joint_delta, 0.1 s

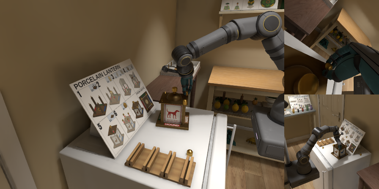R joints 4 32 31 86 -44 92 137, 480 45 133, 0 1 -100, -19 -98 -1, 13, tips 13 26 104, 18 54 105, 3 51 105. Torso joints 541. Base. Camera 344 825 459, 39 -83 -40, -91 -41 -3

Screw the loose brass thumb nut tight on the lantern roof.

R489519490469511529529487t504516495i499491497m500495498 B500500500
